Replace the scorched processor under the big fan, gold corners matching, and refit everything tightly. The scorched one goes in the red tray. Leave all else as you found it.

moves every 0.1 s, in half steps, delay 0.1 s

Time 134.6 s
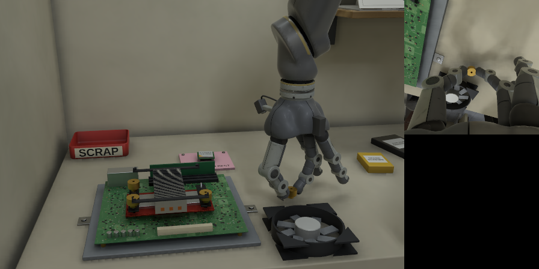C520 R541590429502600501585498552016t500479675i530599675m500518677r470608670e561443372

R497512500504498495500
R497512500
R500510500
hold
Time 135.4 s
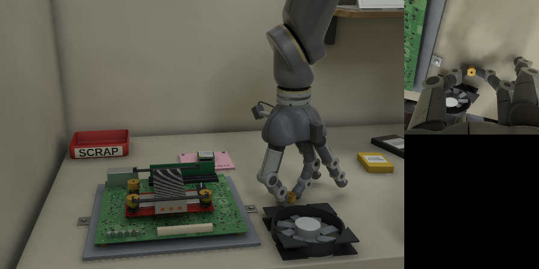C520 R541593429504600502585495553016t500479675i530599675m500518677r470608670e558445371

Rt500503499m500495498
Rt500499500m500501500
Rt500498500m500502500
Rt500497500m500503500
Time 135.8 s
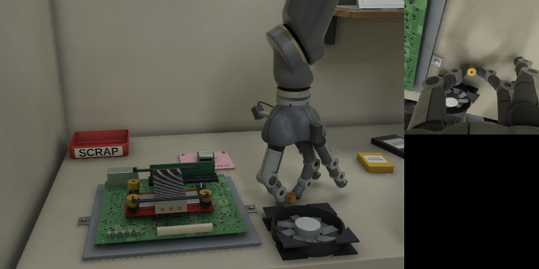C520 R540593429504600502585495553019t500478675i530599675m500520678r470608670e558445371

Rt500496500m500503500
hold
Rt500497500i500509494m500502500r500506496
Ri500515491m500502500r500508494
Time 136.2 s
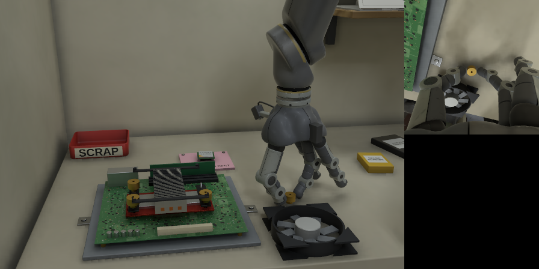C520 R541593429504600502585495553025t500475675i530599675m500523678r470608670e558445371

Rt500498500i500520487m500502500r500507495
Ri500515489r500505496
Rr500511491
Ri500505496m500501500
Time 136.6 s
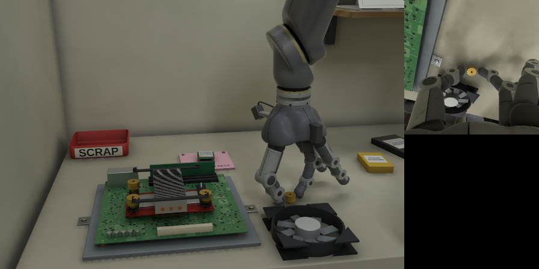C520 R541593429504600502585495553029t500473675i530618663m500525678r470614666e558445371

Rr500509492
hold
R500498500i500505495m500499500r500504497
R500486500i500504496m500500501r500505496
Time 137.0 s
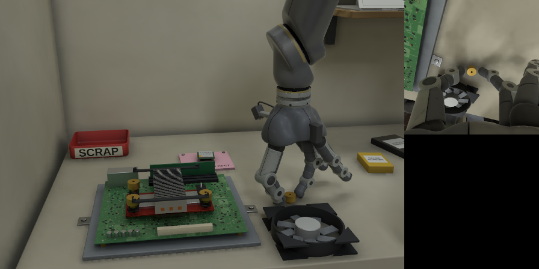C520 R541593429504600502585495553030t500472675i530621660m500526678r470620661e558445371

R501472502i500504496
R501456502r500502498
R499442498499500498500
R494432499499498498500m500500499
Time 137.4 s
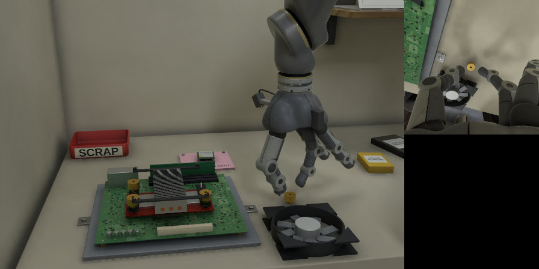C520 R541585429504600502585496553030t500472675i530621661m500526679r470623658e562442369

R487428499500492500500
R466440497500476500500r500503497
R442458494499460498500
R411480492499440498500
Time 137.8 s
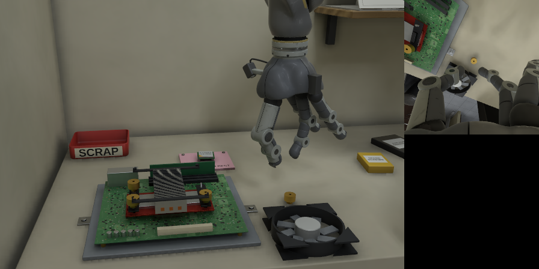C520 R535571428503600503577496564030t500472675i530621660m500526678r470623659e572436366

R391494491500426500500
R385500491498420501500i500505496
R384500489497418502500
R385500491497420502500
